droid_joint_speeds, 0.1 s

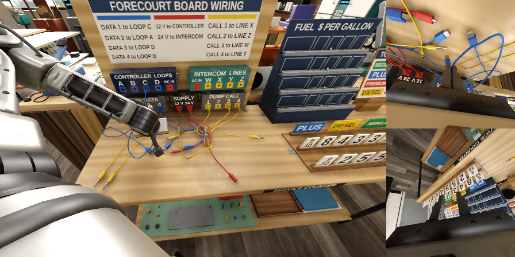R joints 104 85 -92 129 70 -70 48, 445 -330 241, 64 0 -77, 0 100 0, 27. L joints -50 112 18 135 36 -72 122, 374 382 78, 45 42 -79, -68 73 0, 2. Torso joints 443. Base. Head 32 43. Camera 111 43 472, 62 38 -68, 52 -85 0

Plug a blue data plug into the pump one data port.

[0.00, 0.00, 0.00, 0.00, 0.00, 0.01, -0.01, 0.75, -0.43, 0.17, 0.07, 0.06, -0.31, -0.05, 0.39, 1.00, 0.000, 0.000, 0.000, 0.00, 0.00, 0.00]
